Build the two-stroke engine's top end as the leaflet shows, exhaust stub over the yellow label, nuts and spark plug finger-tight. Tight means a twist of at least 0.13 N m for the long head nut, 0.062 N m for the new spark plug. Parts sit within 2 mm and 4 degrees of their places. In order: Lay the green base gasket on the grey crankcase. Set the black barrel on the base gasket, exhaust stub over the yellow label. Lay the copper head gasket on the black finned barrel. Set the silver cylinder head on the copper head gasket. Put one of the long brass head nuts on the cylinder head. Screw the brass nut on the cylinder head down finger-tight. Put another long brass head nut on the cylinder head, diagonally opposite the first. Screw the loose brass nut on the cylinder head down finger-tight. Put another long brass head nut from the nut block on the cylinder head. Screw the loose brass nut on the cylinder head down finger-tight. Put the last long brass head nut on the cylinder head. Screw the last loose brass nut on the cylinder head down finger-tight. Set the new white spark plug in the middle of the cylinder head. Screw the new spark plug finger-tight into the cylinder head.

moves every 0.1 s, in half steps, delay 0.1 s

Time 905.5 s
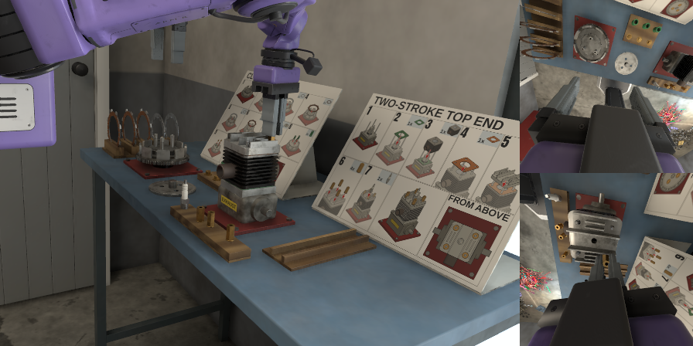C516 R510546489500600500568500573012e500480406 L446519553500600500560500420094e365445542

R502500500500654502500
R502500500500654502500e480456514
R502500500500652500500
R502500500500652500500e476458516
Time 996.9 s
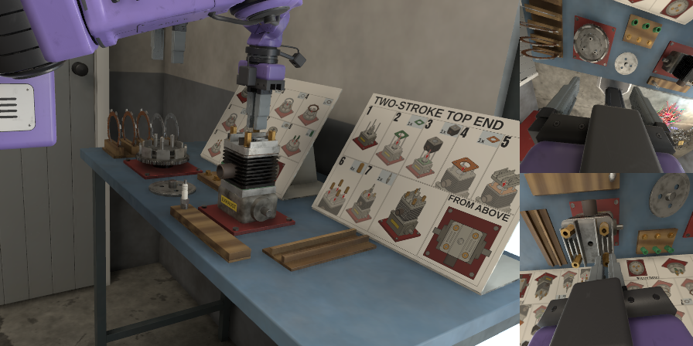C516 R502546501500600500444500583012e498482417 L446519553500600500560500420094e365445542

R500500500500654500500e481456508
R500500500500654500500
R500500498500652500500
R500500498500652500500e473454513
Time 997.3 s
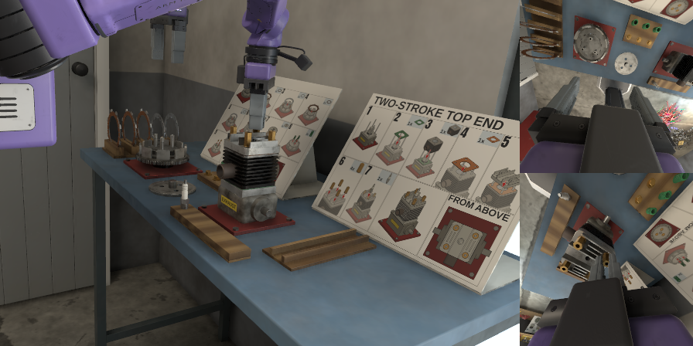C516 R502546501500600500528500596012e495474419 L446519553500600500560500420094e365445542

R500500498500652500500
R500500498500654502500
R500500498500654502500e464456522
R500500498500654502500
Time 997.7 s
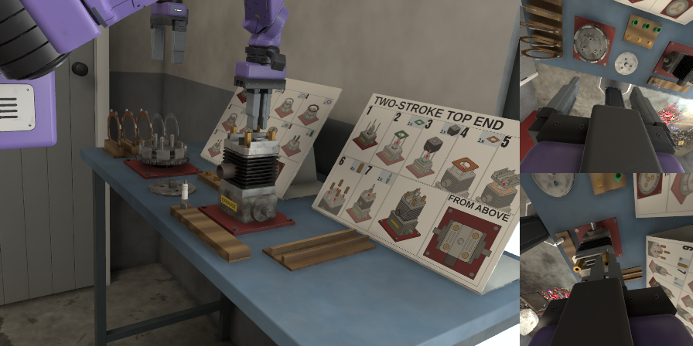C516 R502546501500600501591500541012e490466421 L446519553500600500560500420094e365445542

R500500498498652500500e459460526
R500500498498652502500
R500500498498652502500
R500500498500654500500e450464533
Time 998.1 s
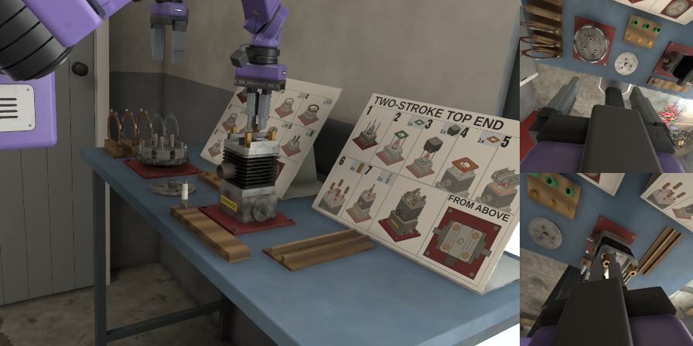C516 R502546501500600500590500456012e483459425 L446519553500600500560500420094e365445542

R500500498500654500500
R500500498500654500500
R500500498500652500500
R500500498498652500500e444480538
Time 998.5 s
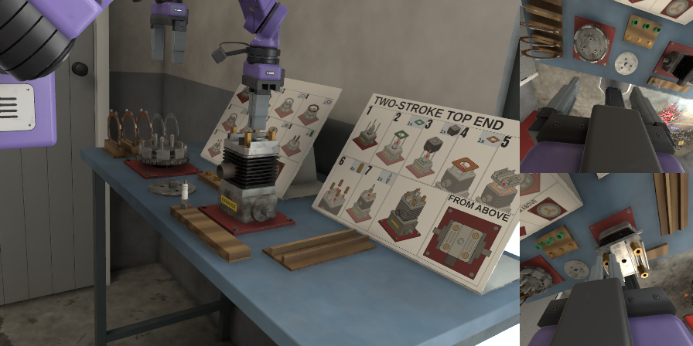C516 R502546501500600501524501403012e475453430 L446519553500600500560500420094e365445542

R500500498498652500500
R500500500500644500500
R500500500500604500500
R500500500500550500510
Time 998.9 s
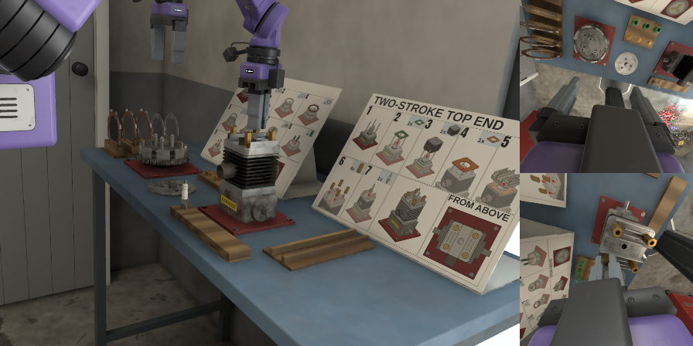C516 R502546501500600500443500418012e466450437 L446519553500600500560500420094e365445542

R500500500500472500500
R500500500500410498500e535506475
R500500498500368498500
R500500498500352498500
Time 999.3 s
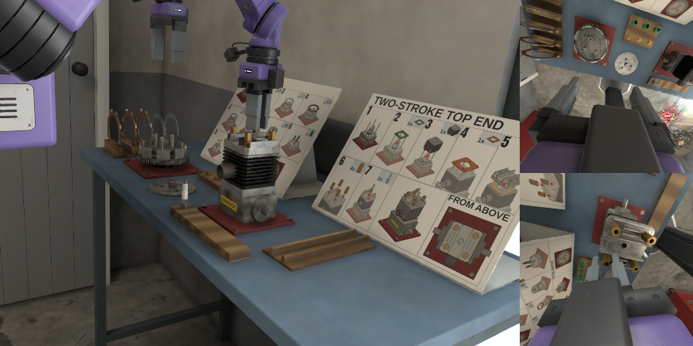C516 R502546501500600500456500410022e465450437 L446519553500600500560500420094e365445542

R500500498500348500500
R500500500498346500500e558526464
R500498502500346500500
R500498502500348498500
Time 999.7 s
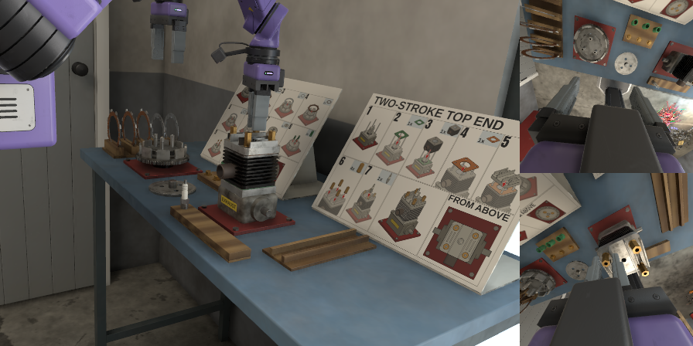C516 R502546500500600500540500408022e474453431 L446519553500600500560500420094e365445542

R500500500500348500500e552536467
R500500498500348500500
R500500500500348500500
R502500500500348498500e543544472
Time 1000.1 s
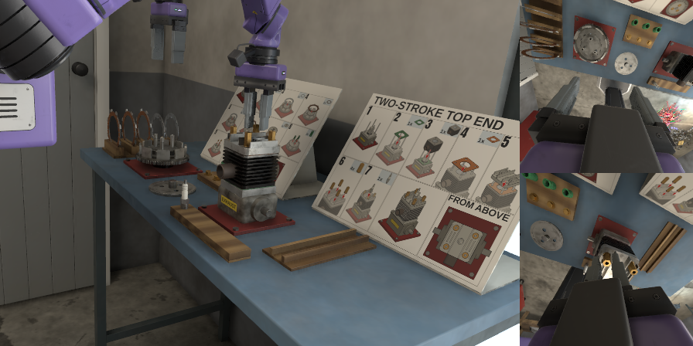C516 R502546501500600500596500472022e483459425 L446519553500600500560500420094e365445542

R500500500500348498500
R500500500500346498500
R500500500500346500500e536550480
R500500500500348500500
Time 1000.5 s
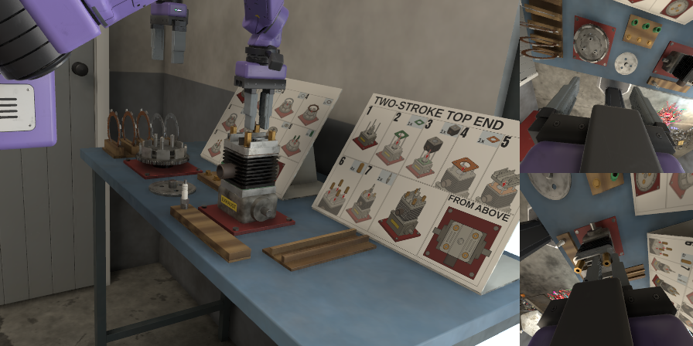C516 R502546501500600500583500555022e490466421 L446519553500600500560500420094e365445542

R500500498500348500500
R500500500500348498500e526548487
R500500500500348498500
R500500500500348500500
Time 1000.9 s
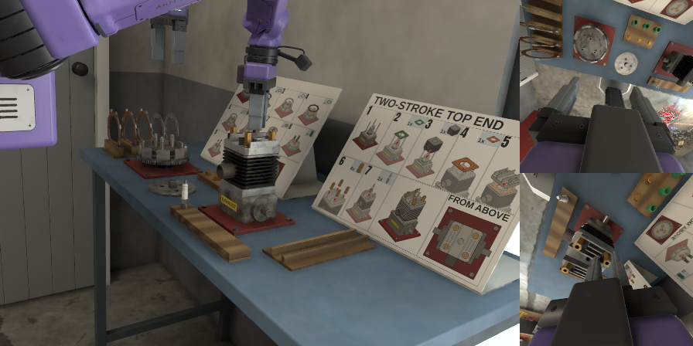C516 R502546501500600500511500599022e495474419 L446519553500600500560500420094e365445542

R500500500500348500500e519546492
R500500500500346500500
R500500500500346500500e517550494
R500500500500354498500
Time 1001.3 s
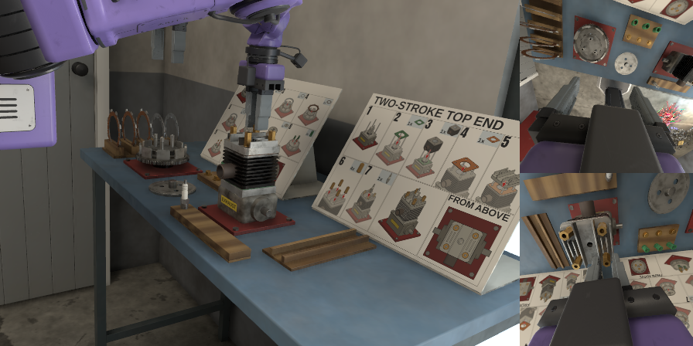C516 R502546501500600500431500573022e498481417 L446519553500600500560500420094e365445542

R500500500500396500500
R500500498500442500500
R500500498500480500500
hold
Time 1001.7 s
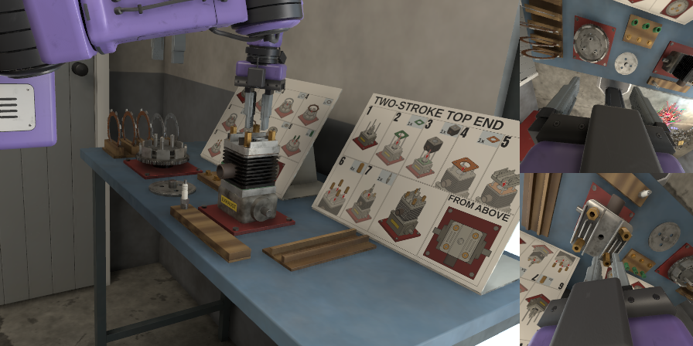C516 R502546501500600500403500524022e500487417 L446519553500600500560500420094e365445542

hold
R500500500500550500478
R500500502500598500500e492472503
R500500500500636500500
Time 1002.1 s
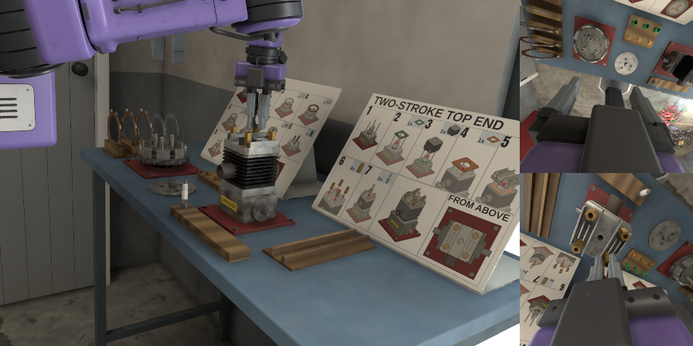C516 R502546501500600500406500535012e500487417 L446519553500600500560500420094e365445542

R500500500500650500500e487460505
R500500500500652500500
R502500500500654500500
R502500500500652500500e481456510
